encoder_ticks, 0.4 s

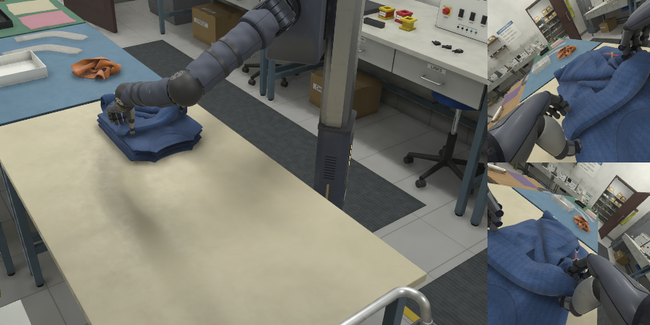R joints 39 -1 -80 88 -6 -107 107, 460 62 902, 15 0 -99, 84 -53 13, 34, tips 15 25 124, 21 72 125, 4 77 125, -12 72 122, -28 74 109. L joints 49 54 -74 84 91 -28 -25, 566 242 900, 4 -15 -99, -76 64 -13, 56, tips 15 -11 124, 21 -82 125, 4 -82 125, -13 -82 122, -27 -84 109. Torso joints 823. Base. Camera -311 1665 1783, 26 -80 -54, -95 -31 0
2490,2037,1133,3049,1984,831,3263,34,15,25,124,21,72,125,4,77,125,-12,72,122,-28,74,109,2605,2664,1206,3006,3089,1724,1765,56,15,-11,124,21,-82,125,4,-82,125,-13,-82,122,-27,-84,109,823,0,0,2048

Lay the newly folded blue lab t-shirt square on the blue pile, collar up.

2488,2037,1135,3053,1985,830,3264,34,15,24,124,21,71,125,4,75,125,-12,68,122,-28,70,109,2607,2664,1204,3006,3087,1718,1761,56,15,-10,124,21,-82,125,5,-82,125,-13,-81,122,-27,-84,109,823,0,0,2048
